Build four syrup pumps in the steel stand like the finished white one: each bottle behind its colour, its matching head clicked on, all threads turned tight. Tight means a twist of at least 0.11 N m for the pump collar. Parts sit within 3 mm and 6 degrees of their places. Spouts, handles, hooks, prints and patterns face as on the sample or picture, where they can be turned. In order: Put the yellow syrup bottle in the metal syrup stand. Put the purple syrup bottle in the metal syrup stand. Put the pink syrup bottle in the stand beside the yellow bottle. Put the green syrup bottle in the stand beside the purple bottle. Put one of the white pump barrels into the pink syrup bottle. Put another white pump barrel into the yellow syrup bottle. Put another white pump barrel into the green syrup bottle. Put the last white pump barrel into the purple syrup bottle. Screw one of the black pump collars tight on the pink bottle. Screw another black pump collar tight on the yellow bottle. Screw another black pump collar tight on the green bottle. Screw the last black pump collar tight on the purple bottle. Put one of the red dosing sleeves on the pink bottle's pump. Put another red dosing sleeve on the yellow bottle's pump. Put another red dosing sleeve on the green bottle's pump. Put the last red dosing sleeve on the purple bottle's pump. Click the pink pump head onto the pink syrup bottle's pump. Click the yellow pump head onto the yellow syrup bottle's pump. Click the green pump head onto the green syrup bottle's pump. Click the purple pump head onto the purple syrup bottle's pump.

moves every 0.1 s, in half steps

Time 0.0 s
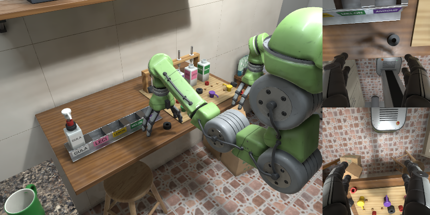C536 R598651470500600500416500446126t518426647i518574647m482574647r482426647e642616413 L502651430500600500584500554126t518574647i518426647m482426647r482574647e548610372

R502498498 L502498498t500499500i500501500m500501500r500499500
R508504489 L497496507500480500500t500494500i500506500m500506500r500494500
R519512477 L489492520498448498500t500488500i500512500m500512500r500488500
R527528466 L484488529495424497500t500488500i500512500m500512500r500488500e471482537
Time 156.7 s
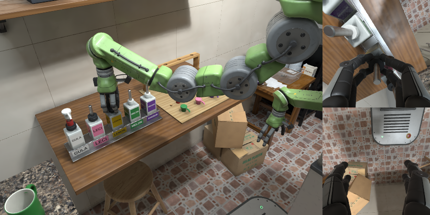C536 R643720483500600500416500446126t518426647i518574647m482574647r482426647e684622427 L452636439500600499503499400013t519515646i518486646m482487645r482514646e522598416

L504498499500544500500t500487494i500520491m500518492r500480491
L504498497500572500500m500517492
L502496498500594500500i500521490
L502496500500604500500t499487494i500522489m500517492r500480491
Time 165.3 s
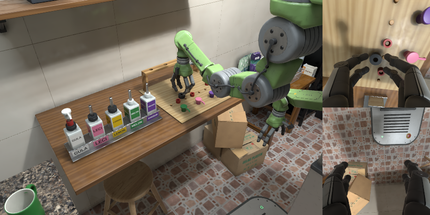C536 R643720483500600500416500446126t518426647i518574647m482574647r482426647e684622428 L526657504499600500571500429035t519525647i518475646m482475646r482525647e562610438

hold
L499500496
hold
L500498498
hold
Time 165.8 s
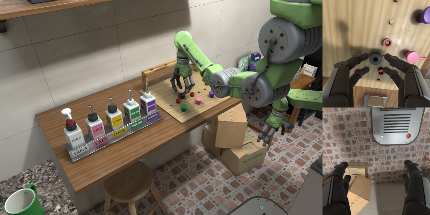C536 R643720483500600500416500446126t518426647i518574647m482574647r482426647e684622428 L526657504499600500571500429035t519525647i518475646m482475646r482525647e562610438

L500508500
L500526500500498498500
L498534500
L498530498502500500500
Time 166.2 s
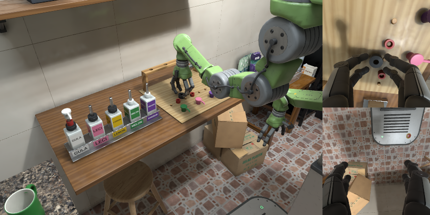C536 R643720483500600500416500446126t518426647i518574647m482574647r482426647e684622428 L525661505500600499571499430035t519525647i518475646m482475646r482525647e562612438

L500518498
L500508498
hold
hold
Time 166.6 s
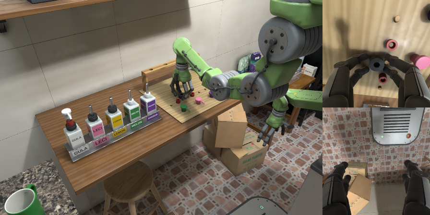C536 R643720483500600500416500446126t518426647i518574647m482574647r482426647e684622428 L525664505500600500571500429035t519525647i518475646m482475646r482525647e562613438

Lt500495500i500505500m500505500r500494500
Lt500489500i500511500m500510500r500489500
Lt500497499i500505499m500505499r500494498
Lt500490496i500516495m500516495r500484494
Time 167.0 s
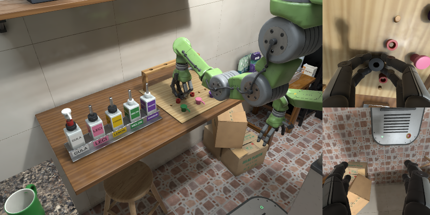C536 R643720483500600500416500446126t518426647i518574647m482574647r482426647e684622428 L525664505500600500571500429020t519518646i518482646m482482646r482518647e562613438

Lt500497500i500502500m500503500r500497500
Lt500496500i500505499m500505499r500495499
Lt500489496i500515494m500514494r500485494
Lt500481491i500528486m500527486r500473486
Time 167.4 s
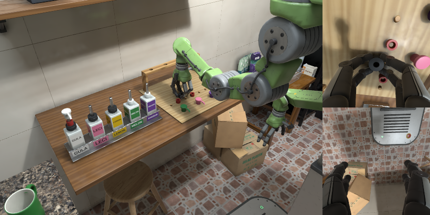C536 R643720483500600500416500446126t518426647i518574647m482574647r482426647e684622428 L525664505500600501571500429014t519515646i518485645m482487645r482513645e562613438

L502488498t500480490i500529485m500527485r500473485
L502468498500498500500t499482491m500525487r500475487
L495450493500494500500i500526486
L483438482500490500500
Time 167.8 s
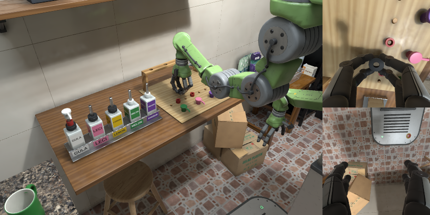C536 R643720483500600500416500446126t518426647i518574647m482574647r482426647e684622428 L525658504500600501572501431011t520514645i518486645m482489644r482512644e562611438

L469430468500484500500
L455422456500478500500
L444422448498472498500
Re500502500 L439426442498468498500e473438482
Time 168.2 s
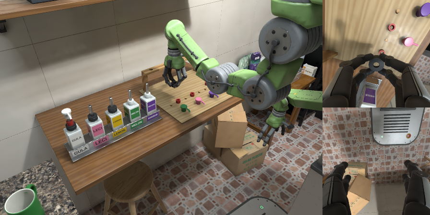C536 R643720483500600500416500446126t518426647i518574647m482574647r482426647e684622428 L514641494500600501584500445011t520514644i518486645m482489644r482512644e557604435

L439428440498466500500
L438430438498464500500
L436432439498464500500
L434432439500462500500
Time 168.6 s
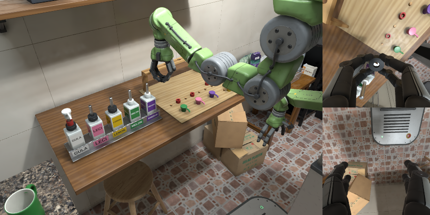C536 R643720483500600500416500446126t518426647i518574647m482574647r482426647e684622428 L502628483500600500594500465011t520514644i518486645m482489644r482512644e552592431

L434434437500462500500
L434440437498464500500
L432442435498466500500
L432446433498466500500
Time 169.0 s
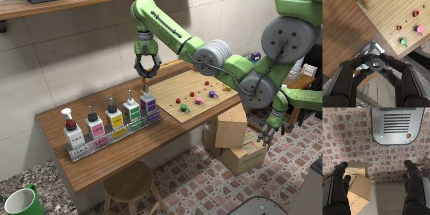C536 R643720483500600500416500446126t518426647i518574647m482574647r482426647e684622428 L486614468501600500600499495011t520514644i518486645m482489644r482512644e545580426

Re500502500 L434458437500470500500e467452479
L439476440500476502500
L446498445500480502500
L450518451498484502500
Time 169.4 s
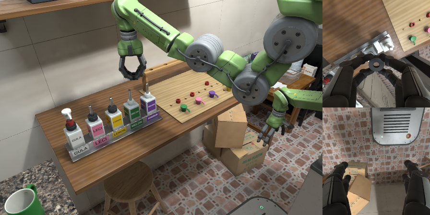C536 R643720483500600500416500446126t518426647i518574647m482574647r482426647e684622427 L473611456501600501599499513011t520514644i518486645m482489644r482512644e537574422

L464532463498488500500
L481538479
L495530491500498502500
L502514498
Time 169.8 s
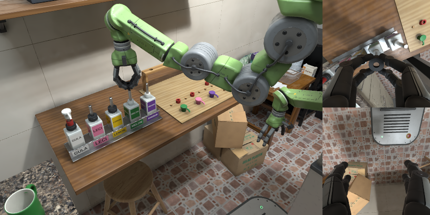C536 R643720483500600500416500446126t518426647i518574647m482574647r482426647e684622427 L468618452501600500599499517011t520514644i518486645m482489644r482512644e534580420

hold
hold
hold
hold
L504498501
